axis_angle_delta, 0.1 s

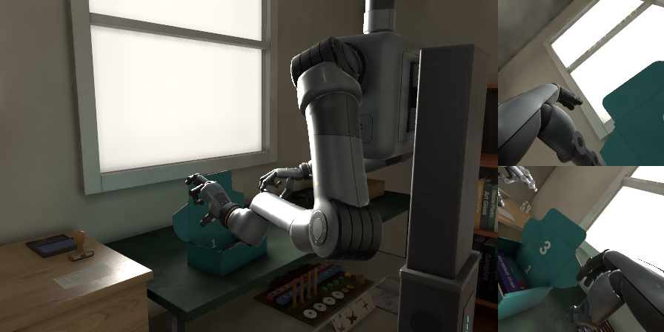R 496 -213 972, 42 31 -85, 70 49 52, 46, tips 17 15 124, 26 78 125, 6 78 124, -13 40 66. L 479 152 1026, 92 -7 -38, -37 4 -93, 96, tips 17 13 122, 29 -104 124, 6 -107 125, -13 -41 67. Base. Camera -291 869 1296, 63 -76 -16, -77 -63 0

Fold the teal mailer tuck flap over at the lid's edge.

right position: 2.0 -1.4 1.1; rotation: 0.35 -0.89 -0.28 10.6; gripper: 4.7; thumb: 0.0 -0.1 0.0; index: 0.0 0.0 0.0; ring: 0.0 0.0 0.0
left position: 3.1 -4.8 0.7; rotation: 0.03 0.01 -1.00 0.5; thumb: 0.0 -0.1 0.0; index: 0.0 -0.2 0.0; middle: 0.0 0.0 0.0; ring: 0.0 0.0 0.0
base: 0.0 0.0 0.0
